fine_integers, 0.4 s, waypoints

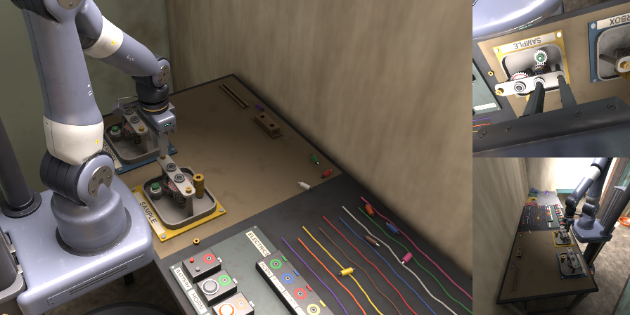R 282 119 158, 0 0 -100, -7 100 0, 27. Base. Camera -48 -752 939, 40 63 -67, 85 -53 1
28192,11945,15825,-1097,31383,58,2718,0,0,0

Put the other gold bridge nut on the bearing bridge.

27817,6209,15485,-7894,30367,31,2718,-8,-8,0
